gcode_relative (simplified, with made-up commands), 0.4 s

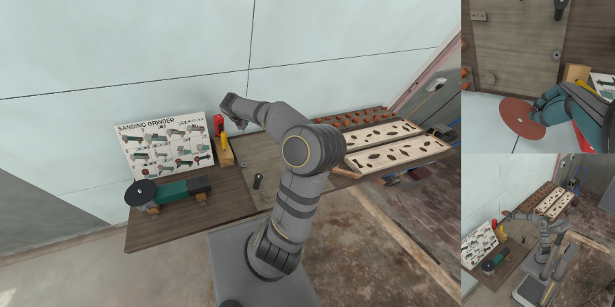R 561 -94 237, 73 -63 -27, -20 18 -96, 0, tips 13 34 104, 18 44 105, 3 43 105. Base. Camera 14 138 675, 63 -17 -76, -27 -96 0

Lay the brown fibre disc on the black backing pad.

G91 G1 X-29.3 Y91.7 Z21.1 A-0.7 B-0.2 C3.3 S0.0
